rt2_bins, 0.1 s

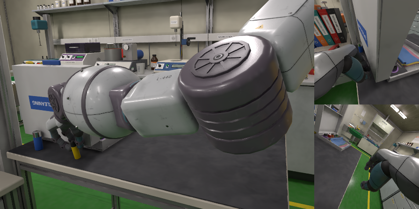R 489 -71 208, 31 16 -94, 83 44 35, 46, tips 21 25 153, 30 91 155, 6 91 155. L 597 645 56, 22 -38 -90, -88 -48 -1, 6, tips 22 -42 153, 29 -63 154, 6 -75 155. Base. Camera -189 880 377, 78 -57 -25, -59 -80 -3

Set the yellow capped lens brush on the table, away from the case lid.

0 128 128 128 128 128 128 157 128 128 128 128 128 128 128 128 128 128 128 129 128 128 128 255 128 128 128 128 128 128 128 128 128 128 128 128
